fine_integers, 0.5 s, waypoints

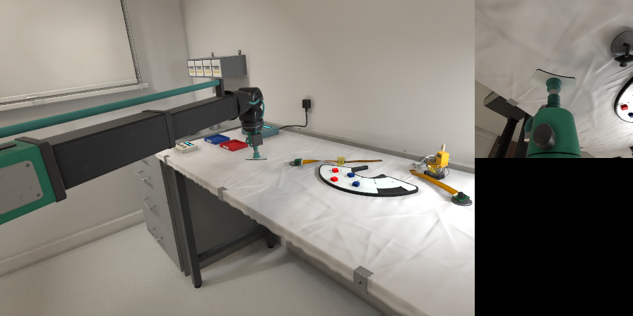R 359 -886 806, 3 -7 -100, -36 -93 6, 0. Camera -403 -328 1148, 79 -50 -34, -56 -82 -10
35922,-88560,80598,30247,-5611,588,0

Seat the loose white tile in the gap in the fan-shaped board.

26404,-92579,86119,25095,-3762,3209,0
